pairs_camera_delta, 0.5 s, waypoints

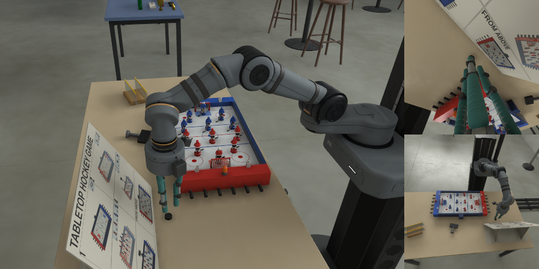R -95 192 938, -1 83 55, -99 8 -14, 29. Base. Camera 739, 1 -83 -55

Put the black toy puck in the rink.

position x=-3 y=+35 z=+23 rotation rx=+0.0 ry=-0.4 rz=+0.1 | base forward=+0 left=+0 turn_left=+0.0
